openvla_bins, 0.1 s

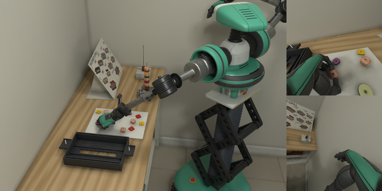R 467 -496 1991, 0 83 56, -66 -42 63, 96, tips 15 -12 123, 21 106 124, 4 106 125, -13 107 122, -28 104 102. L -216 171 1825, -4 53 85, 99 -7 9, 13, tips 18 -27 106, 19 -66 108, 6 -44 69, -10 -40 61, -21 -39 56. Base. Camera 1182, -1 -83 -56

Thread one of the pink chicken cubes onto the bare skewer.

128 128 128 128 128 128 255 128 128 128 128 128 128 128 128 128 128 128 128 128 128 128 128 125 126 128 128 128 0 128 128 128 128 128 128 128 128 127 128 128 128 127 128 127 128 128 128
